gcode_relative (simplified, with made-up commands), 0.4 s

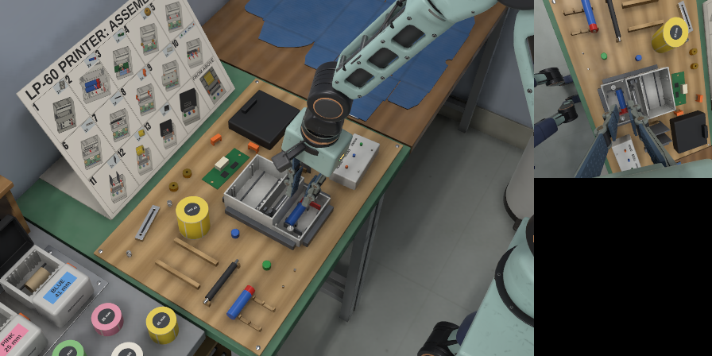R 460 -31 93, 15 0 -99, 99 -1 15, 21. Base. Camera 120 628 1093, 32 -52 -79, -85 -53 0

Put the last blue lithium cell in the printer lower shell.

G91 G1 X-2.0 Y99.2 Z15.7 A0.1 B3.5 C-0.1 S30.2
